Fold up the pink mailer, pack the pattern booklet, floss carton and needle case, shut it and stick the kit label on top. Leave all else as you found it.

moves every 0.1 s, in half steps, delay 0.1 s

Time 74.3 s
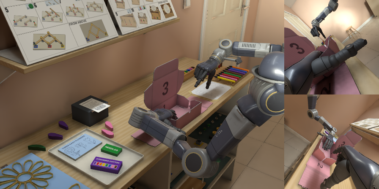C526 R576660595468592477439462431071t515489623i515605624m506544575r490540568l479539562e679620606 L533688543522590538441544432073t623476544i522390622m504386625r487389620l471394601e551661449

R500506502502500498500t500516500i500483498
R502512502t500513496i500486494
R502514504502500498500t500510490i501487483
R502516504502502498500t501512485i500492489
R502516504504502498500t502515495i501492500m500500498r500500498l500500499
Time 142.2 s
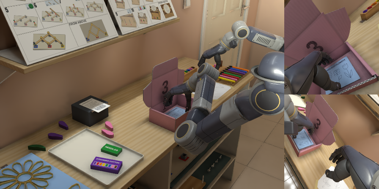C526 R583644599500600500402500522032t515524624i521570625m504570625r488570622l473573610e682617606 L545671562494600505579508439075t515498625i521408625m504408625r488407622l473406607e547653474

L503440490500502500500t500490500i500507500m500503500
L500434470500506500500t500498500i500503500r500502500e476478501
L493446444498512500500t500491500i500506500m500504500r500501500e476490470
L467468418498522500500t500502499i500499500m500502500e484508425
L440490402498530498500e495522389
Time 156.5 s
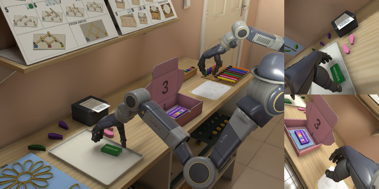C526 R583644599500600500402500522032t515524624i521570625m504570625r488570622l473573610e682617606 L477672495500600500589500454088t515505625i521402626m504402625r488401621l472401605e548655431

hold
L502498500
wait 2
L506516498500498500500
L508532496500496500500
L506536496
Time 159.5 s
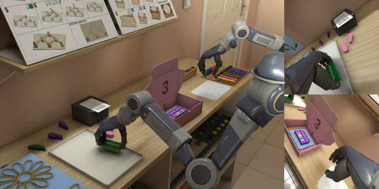C526 R583644599500600500402500522032t515524624i521570625m504570625r488570622l473573610e682617606 L479671496500600500590500456066t515494625i521413626m504414626r487414622l473416609e548655431

L555430523500506500500
L576450533500510500500
L596472542502514502500e501506510
L603488556502516502500e505510518
L598496568500514500500e498508534
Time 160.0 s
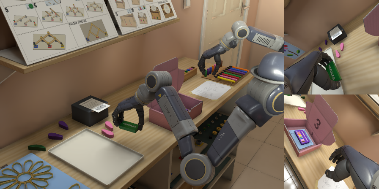C526 R583644599500600500402500522032t515524624i521570625m504570625r488570622l473573610e682617606 L499657505498600501585502448066t515494625i521413626m504414626r487414622l473416609e546654434

L589502579500510500500e489504547
L581506589502508500500e483498557
L574506595502508500500e478492567
L570504596500506500500e477486577
L568506596500504500500e483482585
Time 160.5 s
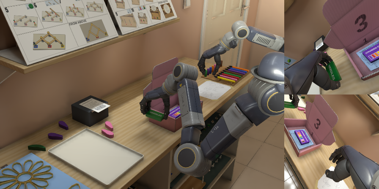C526 R583644599500600500402500522032t515524624i521570625m504570625r488570622l473573610e682617606 L525658532498600501580502440066t515494625i521413626m504414626r487414622l473416609e542653451

L568506598502506500500e491482588
L570504598502506500500e495480590
L568504594502506500500e503478588
L557504578e508480575
L543502559502502500500t498489500i501506500r500502499
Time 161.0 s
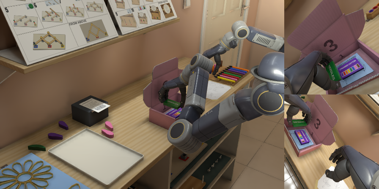C526 R583644599500600500402500522032t515524624i521570625m504570625r488570622l473573610e682617606 L542660556498600502577503437066t515494625i521413626m504414626r487414622l473416609e541647475

L522500529502502500500
L506500506
hold
hold
hold
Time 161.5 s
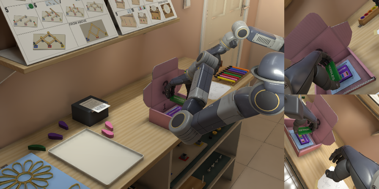C526 R583644599500600500402500522032t515524624i521570625m504570625r488570622l473573610e682617606 L546660562498600502577503436066t514495625i522414626m504414626r487414621l473416609e542647479

Lt501488500i499505500
L500498496
hold
hold
L500500496
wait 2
L498506500
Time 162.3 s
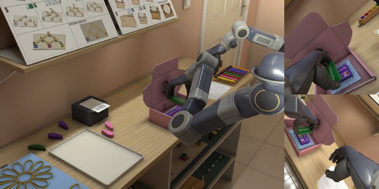C526 R583644599500600500402500522032t515524624i521570625m504570625r488570622l473573610e682617606 L546661562498600502577503436066t515495625i521414626m504414626r487414621l473416609e542647478

L496516502
L496528500
L498536498
L502536496500500502500
L504530496
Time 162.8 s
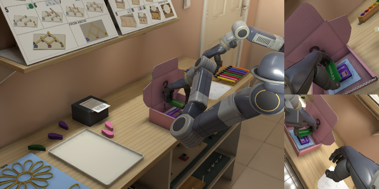C526 R583644599500600500402500522032t515524624i521570625m504570625r488570622l473573610e682617606 L545668562498600502577503436066t515495625i521414626m504414626r487414621l473416609e544650476

L502526496
L500520496
L500512496
hold
hold
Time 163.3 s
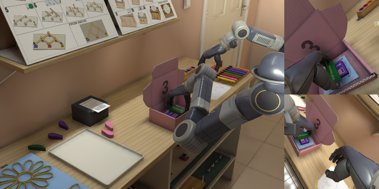C526 R583644599500600500402500522032t515524624i521570625m504570625r488570622l473573610e682617606 L545673562497600502577504436066t515495625i521414626m504414626r487414621l473416609e546653474

Lt500494500i500503500m500502500r500501500
Lt500501500i500501500m500501500r500501500
Lt500502500i500498500m500498500r500498500l500498500
Lt500502500i500497500m500497500r500497500l500497500
Lt500503500i500496500m500495500r500495500l500495500
Li500496500m500496500r500495500l500498500
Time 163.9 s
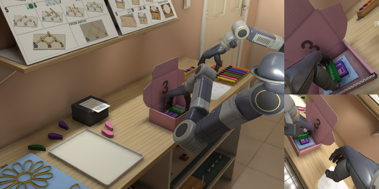C526 R583644599500600500402500522032t515524624i521570625m504570625r488570622l473573610e682617606 L545673562497600502577503436073t515498625i521410626m503410626r487410621l472412609e546653474

Li500497500m500496500r500495500l500493498
Li500498500
Ll500494498
hold
hold
L500478498e490486507
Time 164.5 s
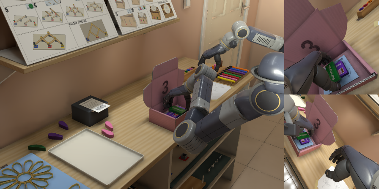C526 R583644599500600500402500522032t515524624i521570625m504570625r488570622l473573610e682617606 L545673562497600502577504436077t515500625i521407626m503407626r487407621l472405607e546653474

L500456496i500499500e483476515
L502444494e485474519
L508442492e487476519
L513448487
L517460483
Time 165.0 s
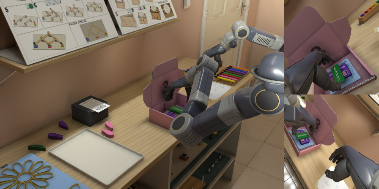C526 R583644599500600500402500522032t515524624i521570625m504570625r488570622l473573610e682617606 L546661561497600502577504436078t515500625i521407626m503407626r487407621l472405607e542647478

L511478489
hold
L500498498
hold
R498498496 L498498496t500497500i500503500m501504500r500505500l500502501
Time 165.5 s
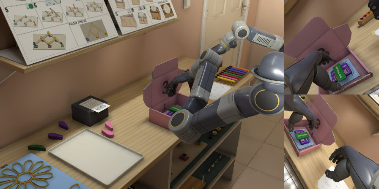C526 R583644599500600500402500522032t515524624i521570625m504570625r488570622l473573610e682617606 L548657560497600502577504436078t515500625i521407626m503407626r487407621l472405607e542646479

R490494495500504502500 L489488485t500489500i500510500m501512500r500513500l500509502
R478490495498510502500 L476476472500500498500i500510500r500513500l500509502
R464486492498514502500 L462466460t500489500i500510500m500512500r500513500l500511501
R456482491498518502500 L455460449498500498500t500490500i500510500m500512500r500512500l500512500
R450480491496520502500e443474517 L451456447t500490500i500511500m500507500r500505500l500512500e474482466
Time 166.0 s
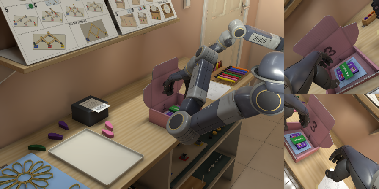C526 R576641598499600498405499532032t515524624i521570625m504570625r488570622l473573610e674614609 L540650552498600502577502436049t515486625i521420626m504423626r487424621l472419609e538645474

R448480491496522502500e439472514 L449454447t500491500i500505500m500506500r500505500l500505500
R449480489496522502500e435472510 L449452447498500498500t500497500i500506500l500503500
R446478491496522504500 L449454449t500497500
R446478491496522504500 L442456466502500496500t501494499i500507499m500503499
R448480491496522502500 L437460488504500494500t500498500i500501500m500501500
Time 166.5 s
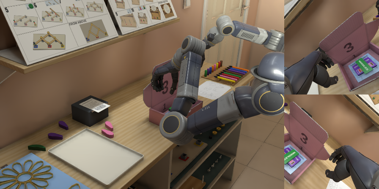C526 R561636596496600494414500551032t515524624i521570625m504570625r488570622l473573610e657607611 L525637539501600501577500436032t515477625i521430626m504429625r487429621l472427609e532639465

R452482493498520502500 L437470516506500494500
R460484494498518502500 L442480539508500494500i500498500
R470488494498514502500 L456488539508500494500
R480492495498510502500 L470492528506500496500
R492494496 L487496513
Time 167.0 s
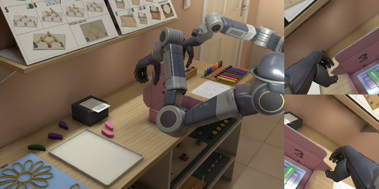C526 R550632594493599492423500564032t515524624i521570625m504570625r488570622l473573610e645603610 L511632547507600507577500436032t515477625i521430625m504430626r487429621l472427609e530634468

R500496498 L498498504502500500500
hold
hold
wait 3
L504498498
hold
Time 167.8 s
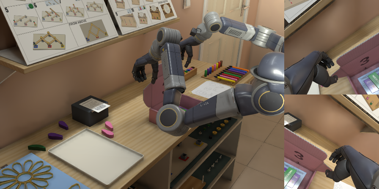C526 R550632594493599492423500564032t515524624i521570625m504570625r488570622l473573610e644603610 L510632548507599508577500436032t515477625i521430625m504430626r487429621l472427609e530634469

hold
hold
R502516498t500501500r500497500l500496500 L502516498t500496499i500501500m500501499r500504500l500504500
R502532498t501511498i500495499m500497500 L502532498t501486497i500507499m500504499
R502536498t500503500i500497500l500498500e504516500 L502536498t500496500i500502500m500501500e507518484
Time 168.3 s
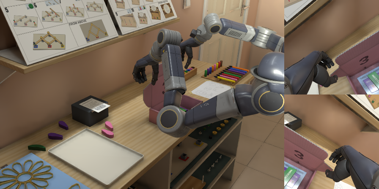C526 R550636594493599492423500564029t515526624i521570625m504570625r488568622l473570610e645606610 L511636548507599508577500436026t515472624i521432625m504431625r487432621l472430609e531636468

R502532500t500509498i500495499l500499500e504512500 L502532498t501487496i500507498m500504499e507516486
R502530498t502520493i500489497m500494498e500516498 L500530496t500505501i500500501m500501500l500501500
R500528498t500501500i500499500m500499500e500518498 L502528498
R500516498t500506498i500496499m500497499e502508500 L502516498
R502506498t498485504i500506502m500502501e500502500 L500506498i500499500
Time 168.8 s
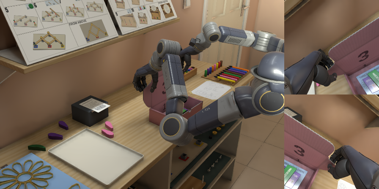C526 R550644595493599492423500564012t516537622i521563624m504565624r488567622l473569610e646609610 L511644548507599508577500436023t515472624i521434626m504433625r487433621l472431609e533641465

Rt499490503 L500500498
hold
Rt500501501i500498501m500497501r500495500l500496500 Lt500497501i500505500m500503501r500503500l500504500
Rt500505500i500496500m500496500r500494500l500495500 Lt500496501m500504501r500504500l500505500
Rt500506500i500495500m500495500r500494500l500494499 Lt500495500i500506500m500505500r500504500l500505500
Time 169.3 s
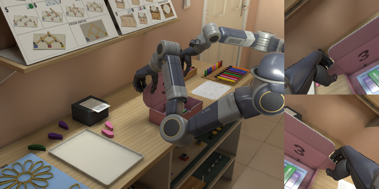C526 R550644595493599492423500564018t515531624i521564626m504564625r488564622l473566610e646609610 L511644548507599508577500436019t515471625i521437626m504436626r487435621l472434609e533641465

Rt500505500i500494500m500495500r500494500l500494499 Lt500494500i500506500m500506500r500504500l500505500
Rt500504500i500495500m500495500r500494500l500495500 Lt500494500i500506500m500506500r500504500l500505500
Rt500504500i500494500m500495500r500494499l500496500 Li500506500m500505500r500504500l500505500
Rt500504500i500494500m500495500r500494499l500496500 Lt500494500i500507500m500506500r500504500l500505500
Rt500504500i500494500m500495500r500494500l500495500 Lt500494500m500506500r500504500l500505500
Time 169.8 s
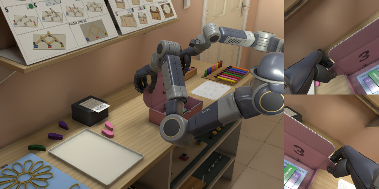C526 R550644595493599492423500564004t515537624i521556626m504556625r488555621l473559609e646609610 L511644548507599508577500436004t515463625i521445626m504444626r487441621l472442609e533641465

Rt500505500i500495500m500495500r500496500l500495500 Lt500494500i500501499m500506500r500505500l500505500
Rt501507498i500495498m500498499r500499500l500493500 Lt500491496i499507497m500502498r500510500l501507500
Rt503523490i499488494m501496497r501497498 Lt502476488i499515493m500505496
Rt505536480i499482490m501492495r501495498 Lt505462478i498521489m500508494
Rt505539477i498479489m501490495r501494497 Lt506458475i498521489m500508495r501506497
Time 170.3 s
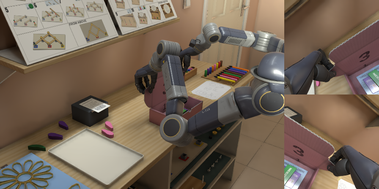C526 R550644595493599492423500564000t516541624i520553625m504553625r488552622l473551609e646609610 L511644548507599508577500436000t515461624i522450626m504449624r487450622l473450609e533641465

Ri499477489m500489495l500499500 Lt506458475i496522488m501508496r502506497l500501500
Rt505536479i500476488 Lt505459476i497525487r502506497
Lt505460477
Lr501505498
hold
